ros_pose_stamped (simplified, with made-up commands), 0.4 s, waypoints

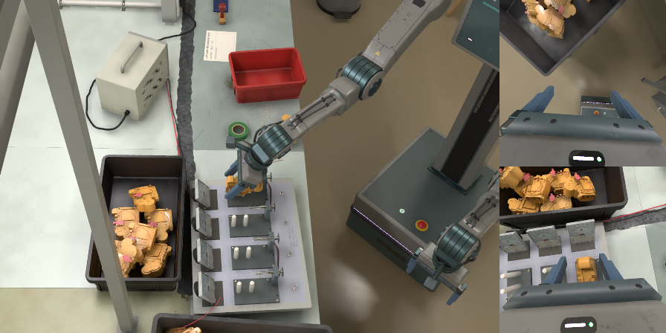R 878 -309 865, 37 -34 -86, -71 -71 -2, 62. L 724 240 847, 0 0 -100, 0 -100 0, 110. Camera 1577 324 2240, -46 -37 -81, -69 72 6
right_pose: {position: {x: 0.8781, y: -0.3088, z: 0.8647}, orientation: {x: 0.891, y: -0.372, z: 0.245, w: 0.089}}
right_gripper: {position: 0.0624}
left_pose: {position: {x: 0.7241, y: 0.2396, z: 0.8467}, orientation: {x: -1.000, y: 0.000, z: 0.001, w: 0.001}}
left_gripper: {position: 0.1100}

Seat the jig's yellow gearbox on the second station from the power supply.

right_pose: {position: {x: 0.8750, y: -0.3136, z: 0.8353}, orientation: {x: 0.891, y: -0.374, z: 0.244, w: 0.088}}
left_pose: {position: {x: 0.7240, y: 0.2398, z: 0.8471}, orientation: {x: -1.000, y: 0.000, z: 0.001, w: 0.001}}
